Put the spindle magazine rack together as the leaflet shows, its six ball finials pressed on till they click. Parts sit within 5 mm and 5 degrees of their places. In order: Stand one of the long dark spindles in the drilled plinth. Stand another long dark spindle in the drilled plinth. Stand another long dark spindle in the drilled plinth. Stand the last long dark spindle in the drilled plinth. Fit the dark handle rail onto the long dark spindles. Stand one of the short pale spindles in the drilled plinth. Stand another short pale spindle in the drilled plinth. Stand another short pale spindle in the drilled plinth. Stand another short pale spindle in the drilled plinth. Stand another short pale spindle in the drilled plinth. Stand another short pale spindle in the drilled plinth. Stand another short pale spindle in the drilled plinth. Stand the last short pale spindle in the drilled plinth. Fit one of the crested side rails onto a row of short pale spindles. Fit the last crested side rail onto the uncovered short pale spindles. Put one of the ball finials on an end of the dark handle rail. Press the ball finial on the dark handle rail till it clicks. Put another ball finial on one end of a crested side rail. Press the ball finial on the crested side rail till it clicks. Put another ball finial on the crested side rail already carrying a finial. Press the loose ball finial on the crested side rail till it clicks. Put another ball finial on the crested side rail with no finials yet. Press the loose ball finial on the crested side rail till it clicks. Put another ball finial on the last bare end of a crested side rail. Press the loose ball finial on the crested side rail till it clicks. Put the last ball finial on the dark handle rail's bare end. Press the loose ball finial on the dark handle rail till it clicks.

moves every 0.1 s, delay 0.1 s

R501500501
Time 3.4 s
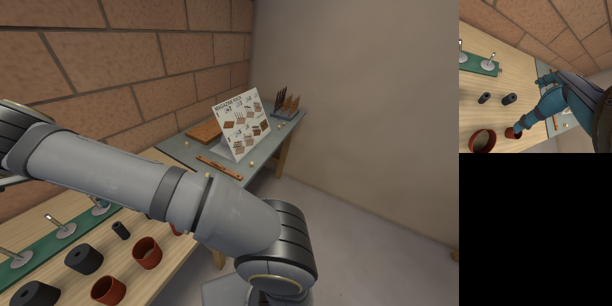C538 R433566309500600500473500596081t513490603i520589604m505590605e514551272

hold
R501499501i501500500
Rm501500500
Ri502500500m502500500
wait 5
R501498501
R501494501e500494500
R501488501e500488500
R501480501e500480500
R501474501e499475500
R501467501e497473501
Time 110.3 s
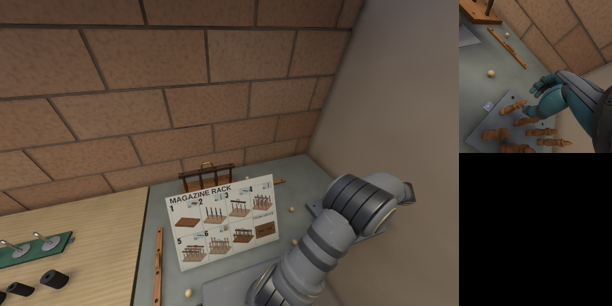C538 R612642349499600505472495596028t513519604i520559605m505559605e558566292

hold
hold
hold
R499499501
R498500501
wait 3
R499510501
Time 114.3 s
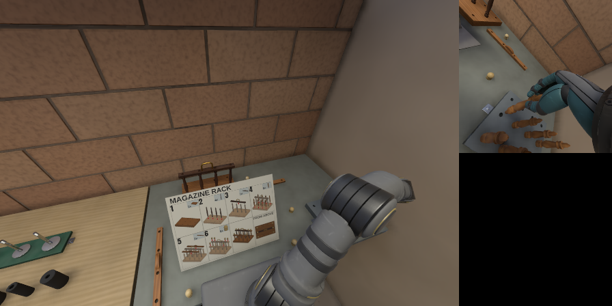C538 R611638350499600505472495596010t513529604i520548605m505553605e556565292

R450459525
R441464529
R437469531
R435472531
R434474532
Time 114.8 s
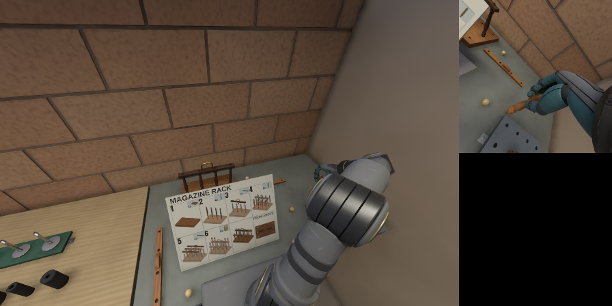C538 R591623359499600505472495596010t513529604i520548605m505554605e544559286

R433476531
R432478531
R432479530
R431480529
R431481529
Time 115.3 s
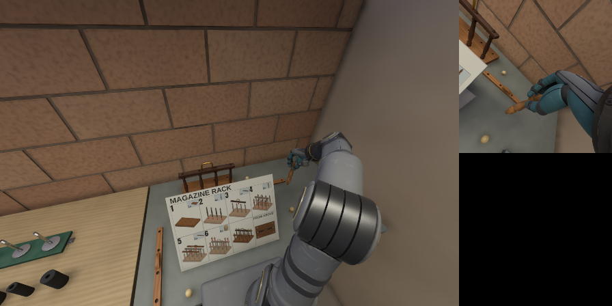C538 R562613373499600505472495596010t513529604i520548605m505554605e535556279

R430483528
R429484528
R429485527
R429485526
R428487525
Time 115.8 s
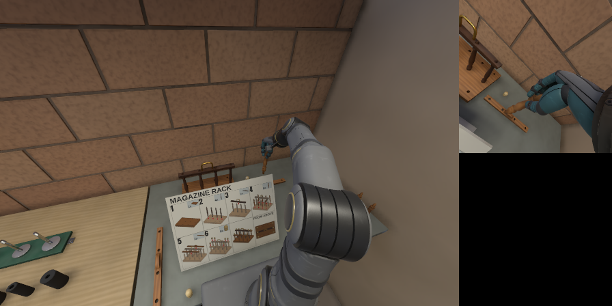C538 R537608382499600504472495596010t513529604i520548605m505554605e532556279

R427488525
R427490524
R427493522
R426496520
R425500518
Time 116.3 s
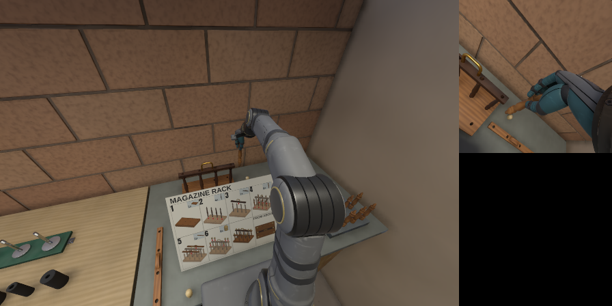C538 R509603392499600504472496596010t513529604i520548605m505554605e529557287

R425504516
R425509514
R426514511
R426520507t501506498m500495498
R428525504
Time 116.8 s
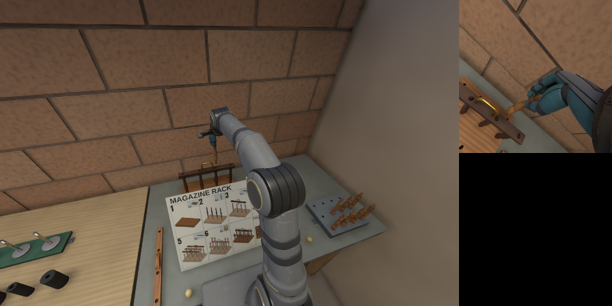C538 R479606398499600504472496596010t513529604i520548605m505553605e521562298

R430531500
R433536498t501504499i499499499m500496499
R435540496t501505499i499498499
R441545497t500504499i499499499
R448550497m500497499
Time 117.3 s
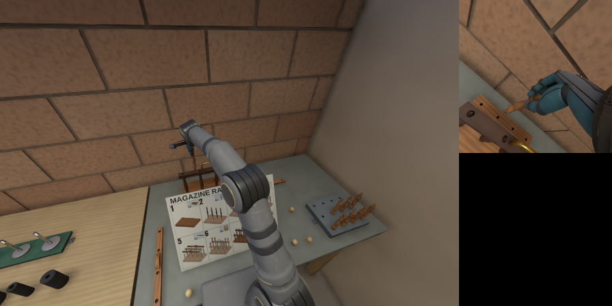C538 R452619398499600504472495596010t514528604i520549605m505553605e508571306

R461551498
R476548498
R489543499
R498539499
R500531500
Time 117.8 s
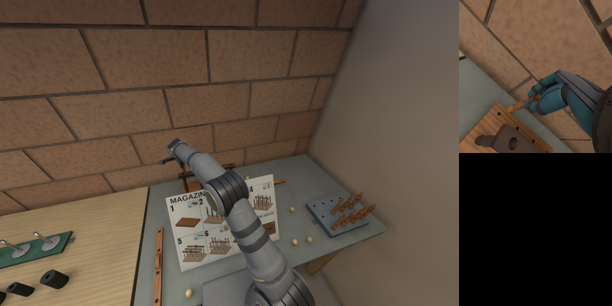C538 R439640397499600505472495596010t514528604i520549605m505553605e498580309

R501522500
R501512500
R502507500
hold
hold
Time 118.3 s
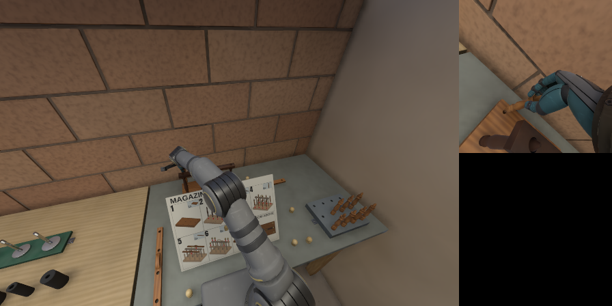C538 R439646397499600505472495596010t514528604i520549605m505553605e497581310

hold
hold
hold
hold
R502499500
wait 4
R502501500
R502503500t499505498i500499500
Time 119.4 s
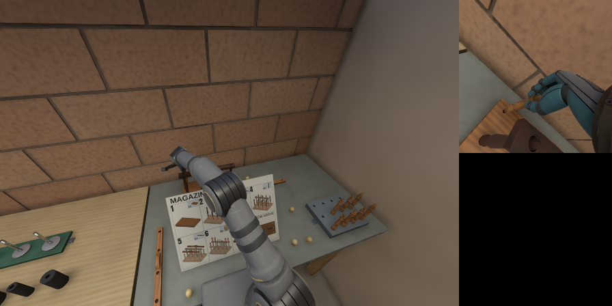C538 R439646397499600505472495596010t514528604i520549605m505553605e497581310

R502505500
R502506501
R501507500
R501507500
R501505500
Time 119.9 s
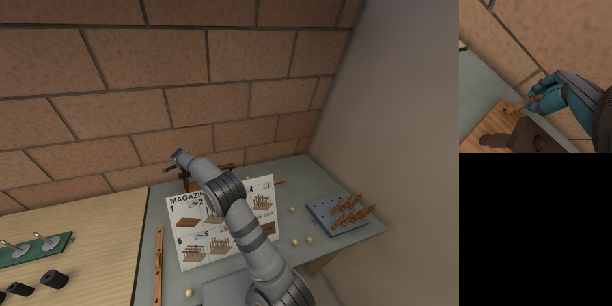C538 R440648397499600505472495596010t513528604i520549605m505553606e497581310

Rm500496498
Rt500506499i500498500m500495498
hold
Rt500507498i500498499
hold
R500500501
R499498501
R498497502
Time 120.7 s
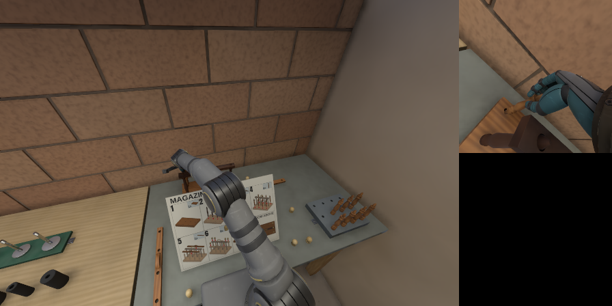C538 R440649397499600505472495596010t513529604i520549605m506553605e496582310

R497497503
R497497503
hold
hold
hold
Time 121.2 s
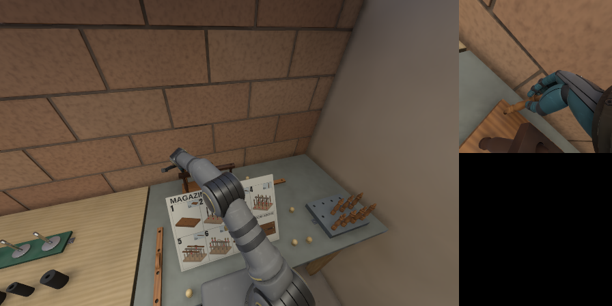C538 R438648398499600505472495596010t513529604i520549605m506553605e496583311

hold
R501500501
R501501502
R501502502
R501502502
R501503501
R501504501
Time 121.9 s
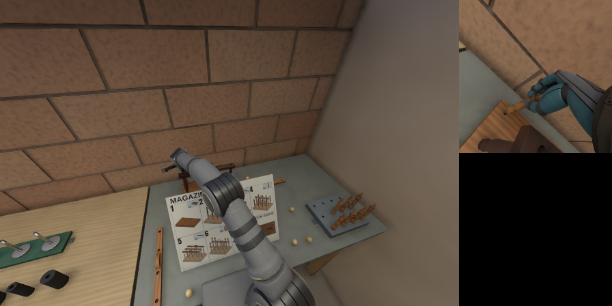C538 R438649398499600505472495596010t513529604i520548605m506553605e496584311

hold
hold
Rt500505499i499498500
Rt500504499
hold
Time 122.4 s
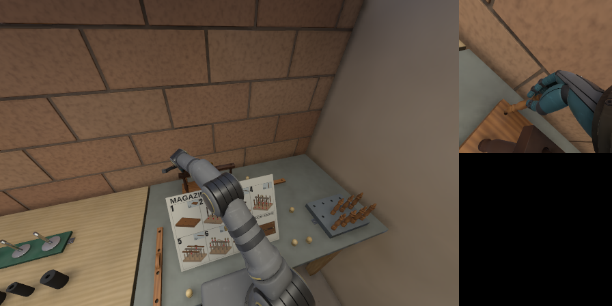C538 R439650398499600505472495596005t513532603i519547604m505551605e496584311

Ri500499500
R502500500
R504501501i500499500
R505502501
R505503501
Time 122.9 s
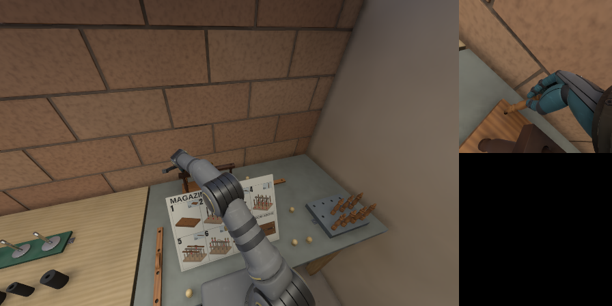C538 R439650398499600505472495596004t514532603i519545605m505551605e496584311

R503503500m500496499
R502504500
R501503500t499504499
hold
Ri500499500
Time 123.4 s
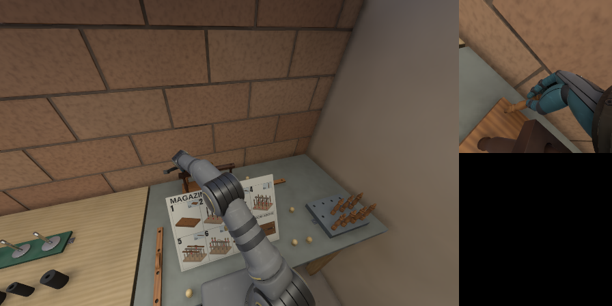C538 R440652398499600505472495596004t514532603i519545605m506551605e496584312

Rt499505499
hold
hold
R500504499496500499500t499501500i500501500m500497499
R498509498492500498500t499500500
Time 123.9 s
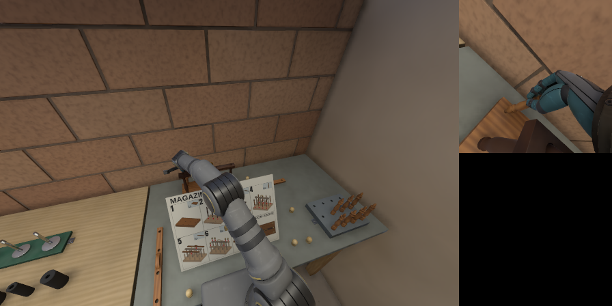C538 R440652398499600505472495596002t513533604i519544605m506551605e496584312

R496514498489500497500t499500500
R496515498489500497500m500498500
R497511498492500498500m500501500
Rt500499500m500502501
Ri500501500m500503500
